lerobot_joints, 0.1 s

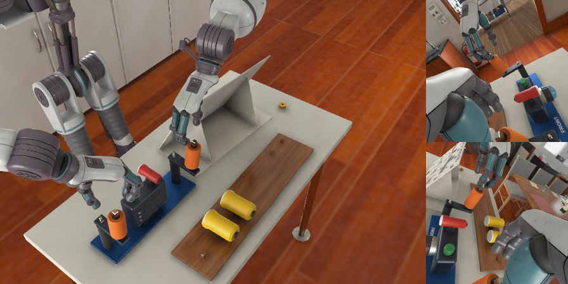R joints 67 80 -69 113 103 -49 -37, 543 -359 271, 0 2 -100, 51 86 2, 59, tips 22 19 153, 33 97 154, 9 99 154. L joints 92 38 -95 114 83 -46 -4, 545 -63 279, 0 -1 -100, -18 98 -1, 58, tips 21 -19 153, 34 -96 155, 9 -99 154. Torso joints 558. Base. Camera 1124 -718 1080, -43 57 -70, 80 60 0
{"right_j1.pos": 66.7, "right_j2.pos": 80.3, "right_j3.pos": -68.9, "right_j4.pos": 113.1, "right_j5.pos": 103.0, "right_j6.pos": -49.4, "right_j7.pos": -36.5, "right_grip.pos": 49, "right_thumb_x.pos": 21.7, "right_thumb_y.pos": 19.4, "right_thumb_z.pos": 153.1, "right_index_x.pos": 33.5, "right_index_y.pos": 97.4, "right_index_z.pos": 154.5, "right_middle_x.pos": 8.9, "right_middle_y.pos": 99.3, "right_middle_z.pos": 154.2, "left_j1.pos": 92.2, "left_j2.pos": 37.7, "left_j3.pos": -95.2, "left_j4.pos": 113.6, "left_j5.pos": 83.5, "left_j6.pos": -46.0, "left_j7.pos": -4.2, "left_grip.pos": 49, "left_thumb_x.pos": 21.5, "left_thumb_y.pos": -18.7, "left_thumb_z.pos": 153.0, "left_index_x.pos": 33.7, "left_index_y.pos": -96.2, "left_index_z.pos": 154.7, "left_middle_x.pos": 9.1, "left_middle_y.pos": -98.5, "left_middle_z.pos": 154.3, "t1.pos": 557.5, "forward.pos": 0.0, "left.pos": 0.0, "turn_left.pos": 0.0}

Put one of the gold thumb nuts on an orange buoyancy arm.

{"right_j1.pos": 67.4, "right_j2.pos": 79.1, "right_j3.pos": -68.5, "right_j4.pos": 118.3, "right_j5.pos": 97.6, "right_j6.pos": -49.5, "right_j7.pos": -27.9, "right_grip.pos": 48, "right_thumb_x.pos": 21.7, "right_thumb_y.pos": 19.6, "right_thumb_z.pos": 153.1, "right_index_x.pos": 33.5, "right_index_y.pos": 96.4, "right_index_z.pos": 154.5, "right_middle_x.pos": 8.9, "right_middle_y.pos": 96.2, "right_middle_z.pos": 154.2, "left_j1.pos": 93.5, "left_j2.pos": 42.0, "left_j3.pos": -94.1, "left_j4.pos": 116.3, "left_j5.pos": 84.1, "left_j6.pos": -47.2, "left_j7.pos": -2.6, "left_grip.pos": 48, "left_thumb_x.pos": 21.8, "left_thumb_y.pos": -19.2, "left_thumb_z.pos": 153.1, "left_index_x.pos": 33.6, "left_index_y.pos": -96.7, "left_index_z.pos": 154.7, "left_middle_x.pos": 9.1, "left_middle_y.pos": -97.0, "left_middle_z.pos": 154.8, "t1.pos": 557.5, "forward.pos": -0.1, "left.pos": 0.2, "turn_left.pos": 0.0}
